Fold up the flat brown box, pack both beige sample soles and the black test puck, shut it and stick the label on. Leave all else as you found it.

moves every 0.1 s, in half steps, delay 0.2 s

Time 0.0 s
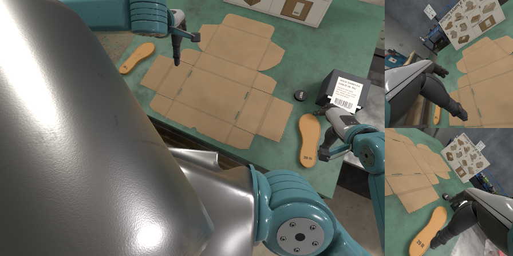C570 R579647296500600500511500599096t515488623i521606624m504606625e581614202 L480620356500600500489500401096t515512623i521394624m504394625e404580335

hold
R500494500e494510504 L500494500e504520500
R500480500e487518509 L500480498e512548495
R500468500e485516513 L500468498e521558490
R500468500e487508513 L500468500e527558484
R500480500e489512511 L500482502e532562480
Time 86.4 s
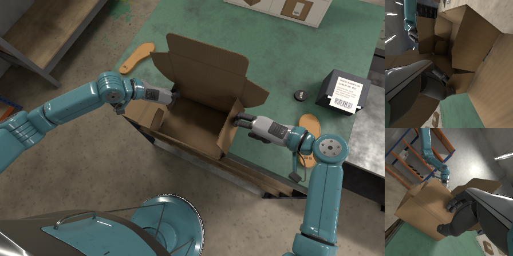C570 R524651302457585530426448543046t515516624i521577625m504578626e542623214 L467662340527578557407505537000t514460624i522449626m505448625e369626294

R466534519490502473500
R479532514491502467500
R491532509489502463500i500502501
R497532510489502461500m501500501
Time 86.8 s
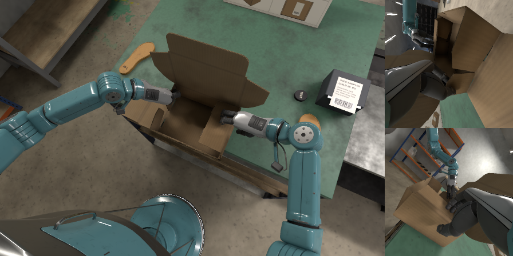C570 R517657305472593524418463545046t515516624i521577625m504577624e540622217 L467662340527577557407505537000t514460624i522449626m505448625e369626294

R499534508485500463500
R504542504479494464500i501498500e498476530
R512550499480494472500m500498502e496482526
R523560492i501496499
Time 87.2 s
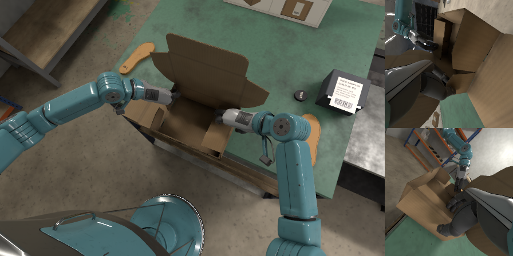C570 R516658307494598517412487545048t515516624i521581626m505578623e541618221 L467662340527577557407505537000t514460624i522449626m505448625e369626294

R525564488i500495500m499499504 L500520502498500504500
Ri500494500
R521562490487502489500i500492500m499497505
Ri501490500
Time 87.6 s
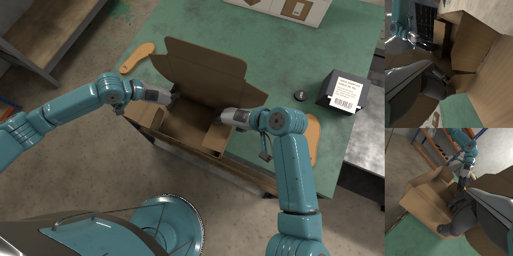C570 R516659307496599517411489543050t515516624i521583625m505580623e541617222 L467662340527577558407505537000t514460624i522449626m505448625e369626294

R521560492m499496506
R515544493491502491500i501489499
R506522496496500496500i501488499m499496506
R504516500496500498500i500489499m499496505
R506518500i500491499
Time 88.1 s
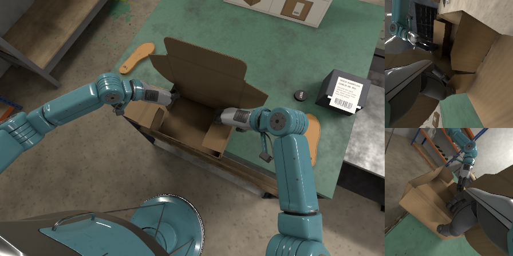C570 R516658307495598518411488543048t515516624i522579626m504578625e541618221 L467662340527577558407505537000t514460624i522449626m505448625e368626294

Ri499494499
R508520499494502494500
Ri499497499m500499500
Rm501500500
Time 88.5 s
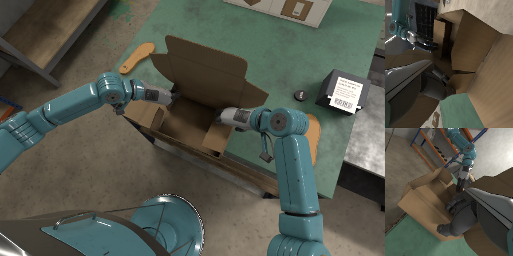C570 R516658307494598518410487543044t515516624i522574625m503576628e541617221 L467662340527577558407505537000t514460624i522449626m505448625e368626294

Rt500502500i500497500m501498499
R510510497496504500500t500497500i500503501m501504499
R513496493500506504500t500491500i500510501m501510498
R515482489503508508500t500485500i500518500m501513498
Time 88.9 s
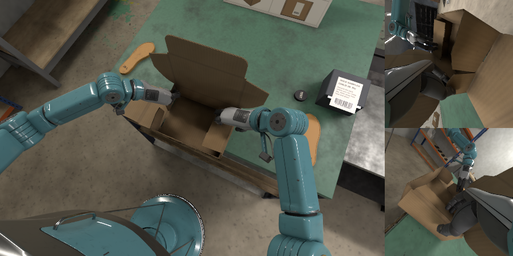C570 R516657307494598517411487544045t515516624i521575625m504578628e542617221 L467662340527577558407505537000t514460624i522449626m505448625e368626294

R515472487505510510500t500483500i500523499m500517498
R518470481507516513500i499521498
R524474474511524515500i499514498
R529476468511528515500i500503499m500502500
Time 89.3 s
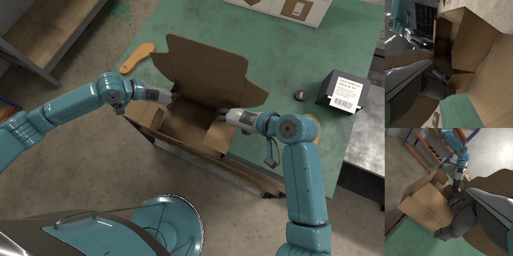C570 R519652304489597522416479550084t515499625i521599625m504595625e545619214 L467662340527577557407505537000t514460624i522449626m505448625e368626294

R529478466509530515500i501495501
R525482468507530513500i501493501
R521484468505532510500i501494501
R516484469503534508500
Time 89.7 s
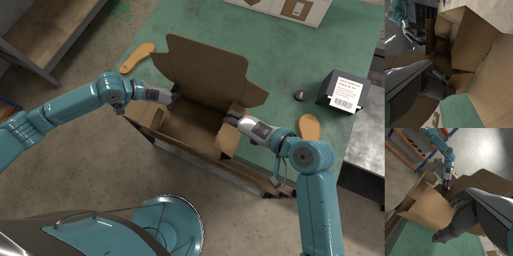C570 R524647297485594532431467565087t515496624i521599625m504597625e550621199 L467662340527577557407505537000t514460624i522449626m505448625e368626294

R514486469501534508500
R510490471501532508500i499500500
R508494471503532508500
R506496472503534510500
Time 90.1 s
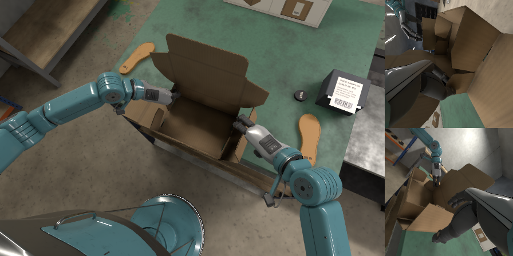C570 R527644290488592537451462579085t515496624i521596625m504597625e552620185 L467662340527577557407505537000t514460624i522449626m505448625e368626294

R502498476501534510500
R500500478501532510500
R500500480503532510500
R499500482503534510500
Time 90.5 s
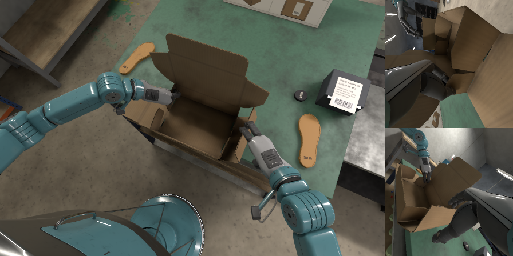C570 R528642285491591541474458587085t515496624i521596625m504597625e552620175 L467662340527577557407505537000t514460624i522449626m505448625e368626294

R499500482503534510500
R497502484501534510500
R497502484501534510500
R499502490501524508500
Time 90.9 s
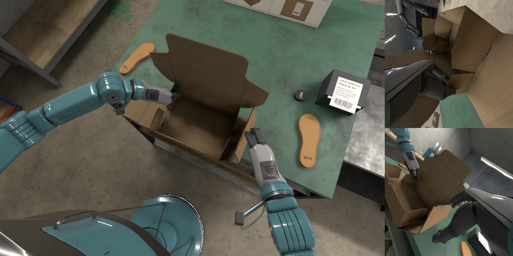C570 R528642280495589545499455589085t515496624i521596625m504597625e545627168 L467662340527577558407505537000t514460624i522449626m505448625e368626294

hold
hold
hold
hold
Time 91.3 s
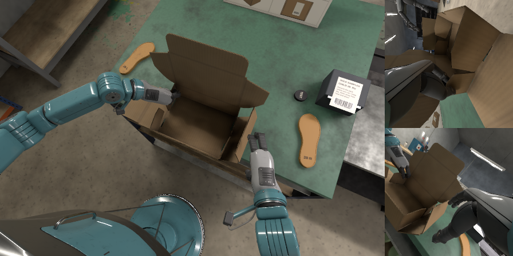C570 R527642279496589546511454588085t515496625i521596625m504597625e540631167 L467662340527577558407505537000t514460624i522449626m505448625e368626294

hold
R500502504
hold
R502502504
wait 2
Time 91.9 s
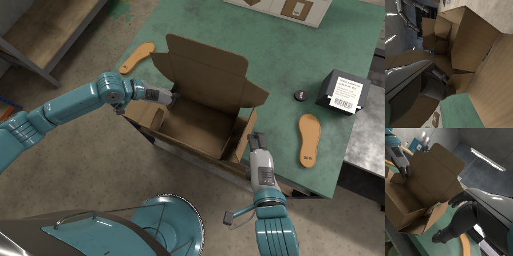C570 R527642279496589546510454588085t515496625i521596625m504597625e540632167 L467662340527577558407505537000t514460624i522449626m505448625e368626294

R501534490502514502500t500497500i500503500m500503500
R501562482502526504500
R489560489502524506500
R475540506502518504500
R456518519500516502500
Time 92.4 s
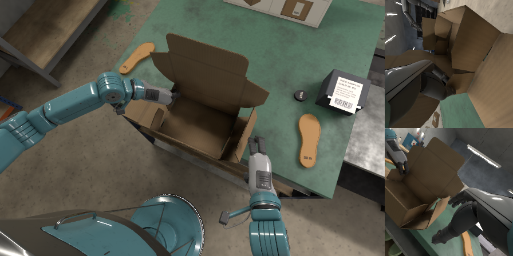C570 R527650277500588547521454586091t515494624i521599625m504600625e529639163 L467662340527577558407505537000t514460624i522449626m505448625e368626294

R442500526500516500500
R437492531502516500500
R439496531502516500500i501500500
R442502530502514500500e419524538
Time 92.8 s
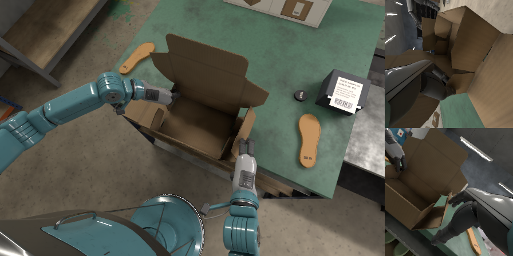C570 R518652280504588548532453582091t515493624i520600625m504600625e512649171 L467662340527577558407505537000t514460624i522449626m505448625e368626294

R446506526502512500500e440514529
R467506517502508500500e471506518
Ri501500501
R500502504
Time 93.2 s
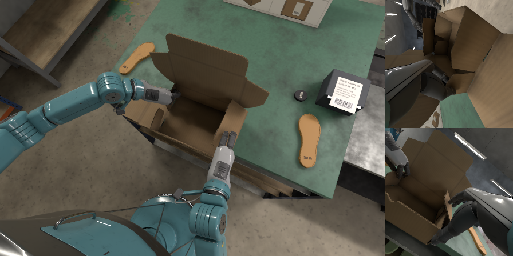C570 R506652286509587549540452578092t515493624i521600625m504600625e499652177 L467662340527577558407505537000t514460624i522449626m505448625e368626294

hold
R502502502500500498500t500502500i500497500m500497500
R504504504504502496500t500508500i500492500m500492500
R504506506510502495500t500511500i499490500m500489500e503498486
